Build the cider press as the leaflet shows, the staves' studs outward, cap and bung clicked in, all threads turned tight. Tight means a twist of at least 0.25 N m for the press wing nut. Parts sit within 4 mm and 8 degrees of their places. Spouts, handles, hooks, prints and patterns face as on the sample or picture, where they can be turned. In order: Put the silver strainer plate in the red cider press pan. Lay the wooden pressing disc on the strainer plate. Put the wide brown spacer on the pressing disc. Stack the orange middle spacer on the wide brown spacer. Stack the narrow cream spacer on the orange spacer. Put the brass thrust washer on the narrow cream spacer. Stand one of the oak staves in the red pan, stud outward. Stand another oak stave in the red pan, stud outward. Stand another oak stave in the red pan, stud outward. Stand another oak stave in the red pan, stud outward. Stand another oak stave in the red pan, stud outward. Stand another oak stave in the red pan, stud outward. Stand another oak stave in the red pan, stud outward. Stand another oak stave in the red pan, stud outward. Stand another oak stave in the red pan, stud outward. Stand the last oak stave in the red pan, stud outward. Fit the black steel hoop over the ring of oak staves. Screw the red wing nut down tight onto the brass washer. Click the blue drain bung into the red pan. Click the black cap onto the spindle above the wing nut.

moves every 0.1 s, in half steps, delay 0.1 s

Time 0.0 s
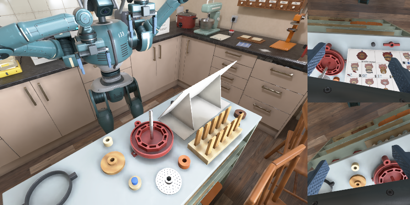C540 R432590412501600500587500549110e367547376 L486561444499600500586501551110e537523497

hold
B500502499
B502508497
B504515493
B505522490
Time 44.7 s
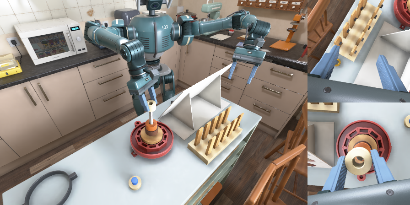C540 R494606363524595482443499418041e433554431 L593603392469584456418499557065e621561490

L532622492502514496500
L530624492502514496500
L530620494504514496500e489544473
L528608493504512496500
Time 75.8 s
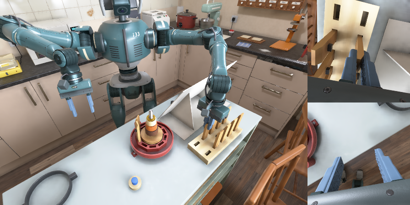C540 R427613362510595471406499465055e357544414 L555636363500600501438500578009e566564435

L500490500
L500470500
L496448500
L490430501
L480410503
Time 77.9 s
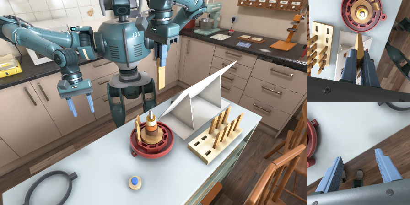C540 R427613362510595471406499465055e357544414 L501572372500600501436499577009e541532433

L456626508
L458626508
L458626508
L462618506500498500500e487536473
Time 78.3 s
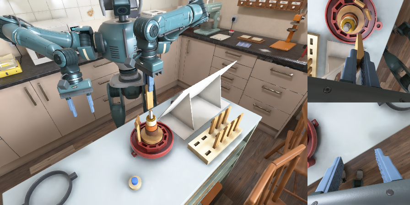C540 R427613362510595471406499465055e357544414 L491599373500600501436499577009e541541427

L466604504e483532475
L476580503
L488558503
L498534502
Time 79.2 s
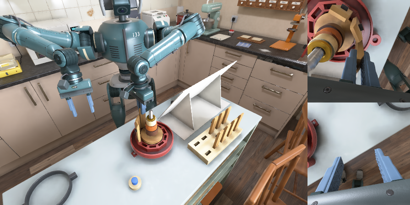C540 R427613362510595471406499465055e357544414 L484623375500600501435499576009e538548423

L500512502
L500520502
L500524500
L500526500
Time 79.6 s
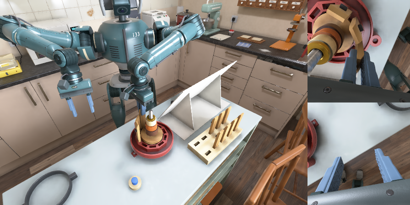C540 R427613362510595471406499465055e357544414 L484626375500600501435499576009e538550422

L500524500
L500514500
hold
hold
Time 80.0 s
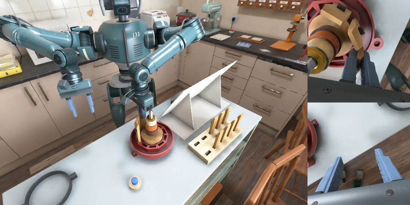C540 R427613362510595471406499465055e357544414 L484630375500600501435499576009e538551421

L500500500500500500512
hold
hold
hold
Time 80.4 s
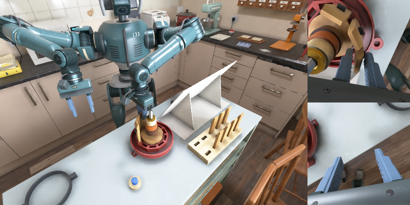C540 R427613362510595471406499465055e357544414 L484630375500600501435499576021e538551421

L500496500
L500480500
L500460500500500500513
L506434498
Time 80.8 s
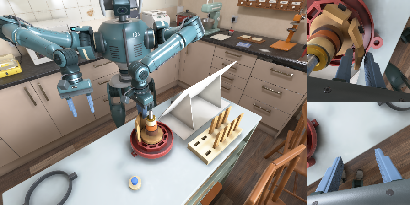C540 R427613362510595471406499465055e357544414 L484627375500600501435499576021e538550421

L518414495
L533396490e515456529
L547388486500502500500
L563392481
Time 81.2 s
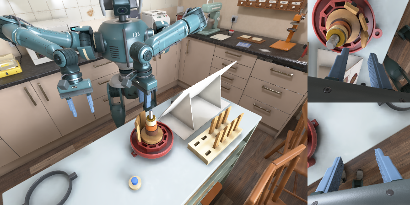C540 R427613362510595471406499465055e357544414 L489607373500600501435499576034e541543426

L581408476
L600432469
L612456466
L620478464500502500500
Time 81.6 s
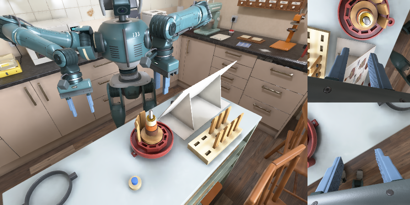C540 R427613362510595471406499465055e357544414 L511589367499600501436499577034e548539432

L624494462e524516505
L624506462e516518499
L622514464
L616536466498502498500
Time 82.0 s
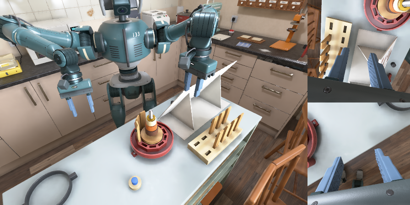C540 R427613362510595471406499465055e357544414 L535588360499600501436498577034e551542432

L608558467
L589584472
L569600477
L553606483500502498500
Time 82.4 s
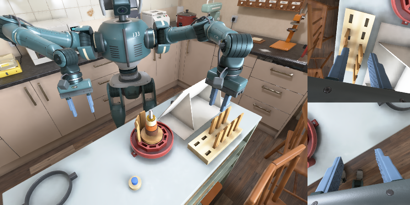C540 R427613362510595471406499465055e357544414 L558606353499600501437499578034e554555428

L539598488
L524574491
L514548495
L506522496
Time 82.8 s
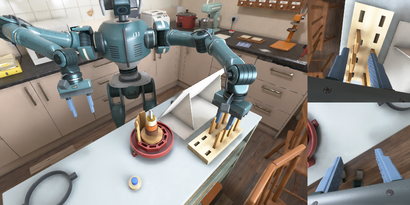C540 R427613362510595471406499465055e357544414 L564622351500600501438499578034e554565425

L502506498
hold
hold
L500518500500500500488
L500536500
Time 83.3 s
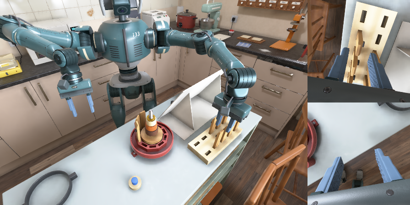C540 R427613362510595471406499465055e357544414 L565623351500600501438500578034e554566425

L500546500
L500542500
L500538500
L500528500
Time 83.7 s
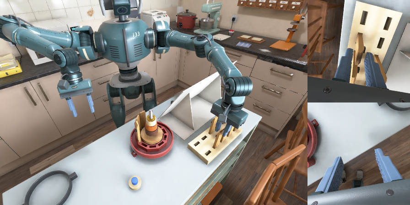C540 R427613362510595471406499465055e357544414 L565633351500600501438499578022e555570425

L500516500
hold
L500500500
hold
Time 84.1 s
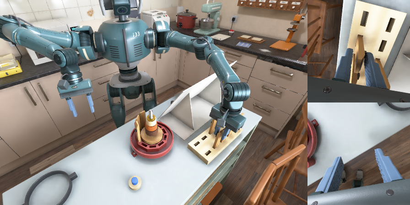C540 R427613362510595471406499465055e357544414 L565636351500600501438499578022e555571425

L500500500498500500478
hold
L500498500500500500500
hold
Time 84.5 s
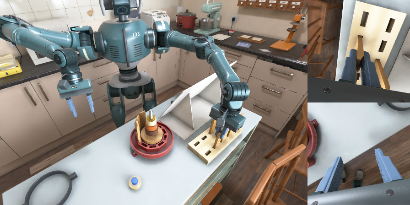C540 R427613362510595471406499465055e357544414 L565636351500600500438500578009e556571425

L500498500
L500482500
L500464500
L492456498500494500500
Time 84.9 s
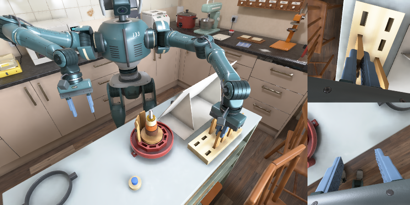C540 R427613362510595471406499465055e357544414 L565632351500600500438500578009e555569425

L480458493500486500500
L459466486500470500500
L437470479500454500500
L413468470500438500500
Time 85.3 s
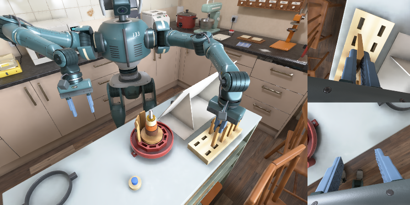C540 R427613362510595471406499465055e357544414 L556624348500600500422500563009e551565423

L398464467502428500500
L391464469502424500500
L391468475500422500500
L391476485498420500500
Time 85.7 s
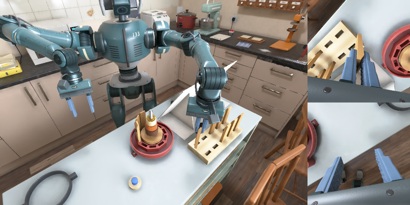C540 R427613362510595471406499465055e357544414 L533617342500600501401500513009e535563416

L390486497500420500500e452478494
L389498509500420502500
L389506518500420502500
L388512528500420502500
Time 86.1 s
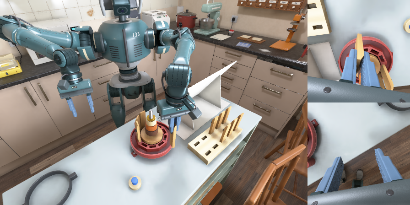C540 R427613362510595471406499465055e357544414 L509615343500600500411500455009e528558416

L392516533500424502500
L408518529500436500500
L429518522500448500500
L455524512500468502500
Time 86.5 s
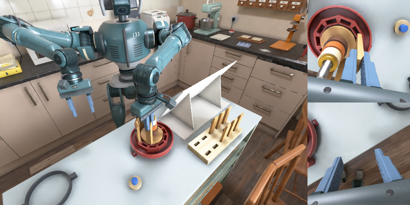C540 R427613362510595471406499465055e357544414 L489619349500600499442499419009e523554416

L480526505500484502500
L494518502
L498508500500498500500
L500502500
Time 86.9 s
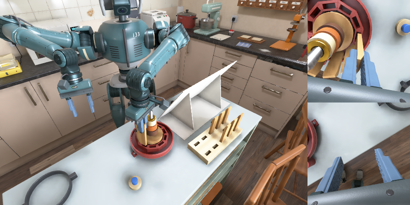C540 R427613362510595471406499465055e357544414 L487623350499600499448499415009e522556416

hold
hold
L502504502500500498500
L502510502
L502518502
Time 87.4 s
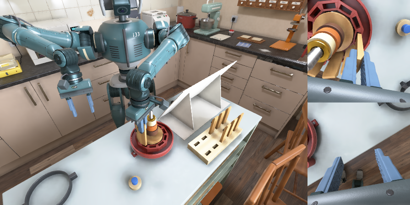C540 R427613362510595471406499465055e357544414 L487624350500600499448499415009e522556416

L502524500
L502526500
L500524500
L500516500
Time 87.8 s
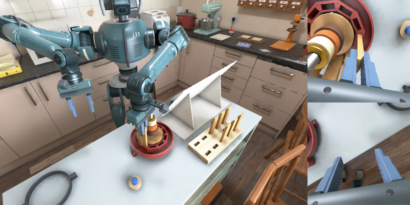C540 R427613362510595471406499465055e357544414 L487629350500600499448499415009e522558415

L500506500
hold
hold
L500500500500500500512
hold
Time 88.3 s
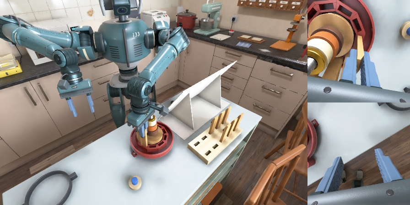C540 R427613362510595471406499465055e357544414 L487630350500600499448499415009e522559415

hold
hold
L500490500
L500472500
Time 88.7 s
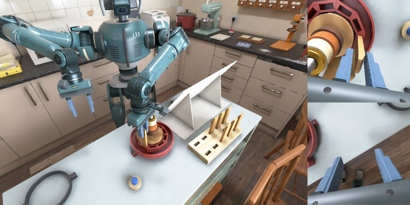C540 R427613362510595471406499465055e357544414 L487630350500600499448500415021e522559415

L500454500500502500513
L500446500500504500500
L510448499500514500500
L526458499500532500500e514478509
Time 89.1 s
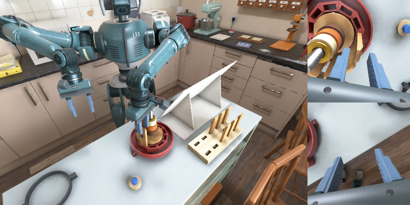C540 R427613362510595471406499465055e357544414 L487620350500600499446499416034e523554416

L554470497502548500500e527484511
L586480496502562500500e551494515
L610490495500572500500
L622496498500578500500
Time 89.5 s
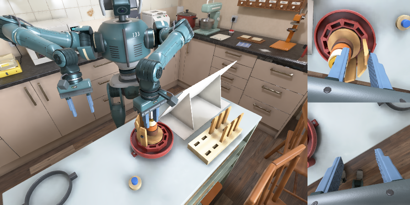C540 R427613362510595471406499465055e357544414 L501614349500600500418500443034e533552419

L626504504500578498500
L623508514500578498500
L621512526500580500500
L618518540500580500500
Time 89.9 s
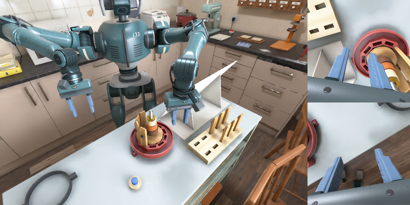C540 R427613362510595471406499465055e357544414 L528615351500600500400500498034e549555425

L614522552500580500500
L607524559500578500500
L595522557500572498500e567508559
L584520552500562498500e553506553
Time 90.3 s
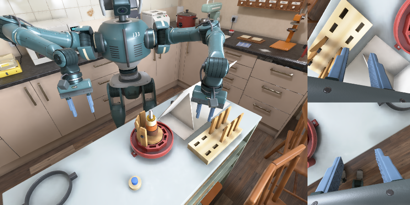C540 R427613362510595471406499465055e357544414 L553620363500600500415500553034e567557438

L564516541502548500500
L545512528502532500500
L525508515500518500500
hold
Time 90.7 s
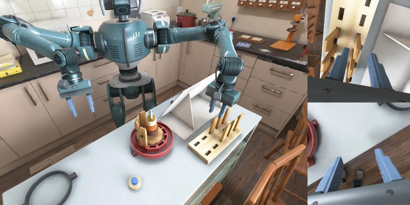C540 R427613362510595471406499465055e357544414 L565623371500600501436500577034e574559445

L500500500500502500500
hold
hold
L500518500500500500488
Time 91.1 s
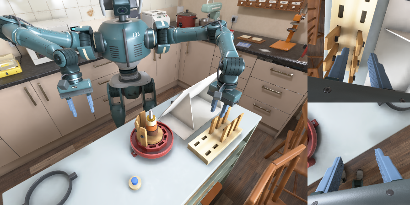C540 R427613362510595471406499465055e357544414 L565623371500600500438500578034e574559445

L500536500
L500544500
L500544500
L500538500
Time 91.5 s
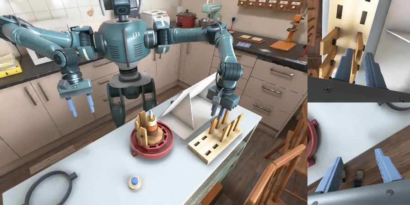C540 R427613362510595471406499465055e357544414 L565631371500600500438500578022e574562444

L500528500
L500516500
hold
hold
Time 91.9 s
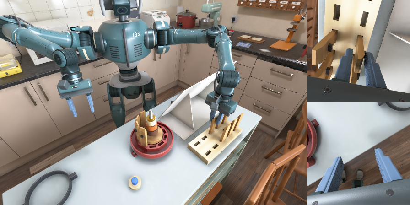C540 R427613362510595471406499465055e357544414 L565636371500600500438500578022e574564443

hold
L500498500500500500478
hold
hold
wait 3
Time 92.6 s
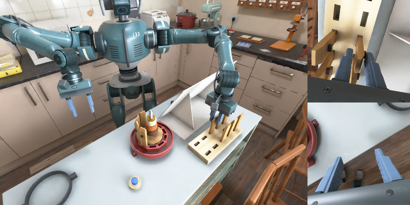C540 R427613362510595471406499465055e357544414 L565636371500600500438500578019e574564444

hold
hold
hold
hold
L500490500
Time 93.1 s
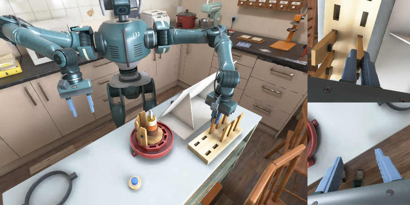C540 R427613362510595471406499465055e357544414 L565636371500600500438500578009e574564444

L500470500
L494454494
L485448485500504498500
L466442468500510498500
